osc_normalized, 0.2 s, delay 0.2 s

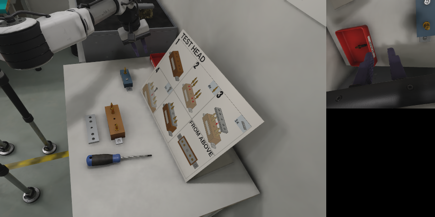R 773 133 113, 32 9 -94, -91 -26 -33, 26. Camera 764 -582 617, 13 63 -77, 99 -5 13

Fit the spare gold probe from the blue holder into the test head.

[-0.103, -0.059, -0.090, -0.038, 0.110, -0.001, 0.58]
